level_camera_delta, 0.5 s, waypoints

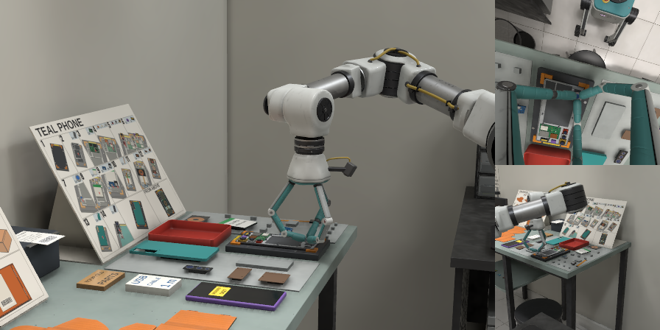R 122 468 1490, 0 100 0, -55 0 -84, 6, tips 0 -9 166, 9 5 167, -9 5 167. Base. Camera 476, 0 19 98, 100 0 0

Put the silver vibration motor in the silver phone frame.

R497503499496500507494t500506496i492495495m509495495 B500500500
